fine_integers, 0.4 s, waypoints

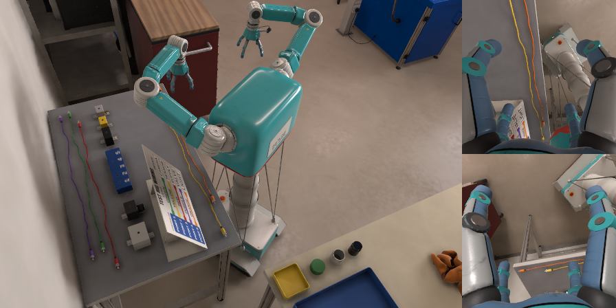R 286 -392 317, 0 0 -100, 0 100 0, 126, tips 0 -73 123, 72 0 123, 0 72 123, -72 0 123. L 423 10 290, 2 -2 -100, 12 -99 2, 111, tips 0 62 123, 62 0 124, 0 -62 124, -62 0 124. Base. Camera -467 995 1419, 31 -54 -78, -82 -56 6
28613,-39206,31714,0,-31374,-18,12610,0,-7256,12322,7239,0,12327,0,7237,12328,-7239,0,12327,42285,1042,28985,31187,1889,273,11062,0,6201,12343,6203,0,12352,0,-6200,12354,-6202,0,12353,0,0,0

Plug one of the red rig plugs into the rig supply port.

28255,-39272,31778,1,-31409,-8,12610,0,-7253,12323,7235,0,12329,0,7235,12329,-7235,0,12329,42522,9644,27567,30180,6442,1171,8627,0,5267,12355,4524,0,12353,0,-4521,12354,-4524,0,12353,-128,14,-24
